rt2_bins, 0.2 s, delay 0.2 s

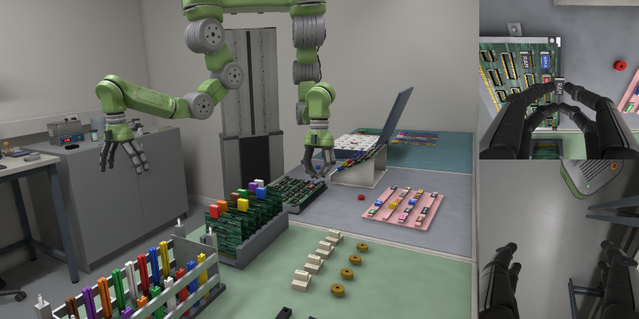R 228 -519 140, 0 0 -100, 57 82 0, 126, tips 18 -74 147, 18 74 147, -18 74 147, -18 -74 147. L 364 103 79, 10 -9 -99, 73 68 1, 12, tips 18 14 146, 18 -14 146, -18 -8 144, -18 7 145. Base. Camera 1348 -353 425, -95 19 -26, 21 98 -6

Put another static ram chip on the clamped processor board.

0 128 128 128 128 128 128 0 128 128 128 128 128 128 128 128 128 128 128 128 123 119 118 128 128 129 255 128 128 128 128 128 128 128 128 128 128 128 128 128 128 128
